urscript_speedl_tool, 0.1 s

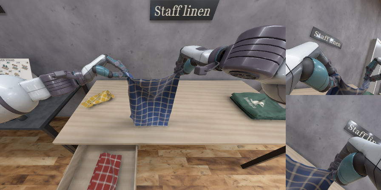R 167 203 405, -10 87 48, -19 -49 85, 0, tips 21 53 153, 31 64 155, 5 55 151. L -86 204 406, 92 38 8, -15 52 -84, 0, tips 19 -49 153, 30 -60 154, 11 -62 154. Base. Head 0 40. Camera 1458, 0 64 76, 100 0 0

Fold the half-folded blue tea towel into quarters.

speedl(in_tool([0.000, 0.000, 0.000, 0.00, 0.00, 0.00]), a=5) # right
rq_move(254) # right
set_thumb([0.000, 0.000, 0.000]) # right
set_index([0.000, 0.000, 0.000]) # right
set_middle([0.000, 0.000, 0.000]) # right
speedl(in_tool([0.000, 0.000, 0.000, 0.00, 0.00, 0.00]), a=5) # left
rq_move(254) # left
set_thumb([0.000, 0.000, 0.000]) # left
set_index([0.000, 0.000, 0.000]) # left
set_middle([0.000, 0.000, 0.000]) # left
set_base([0.000, 0.000, 0.00])
set_head([0.00, 0.00])
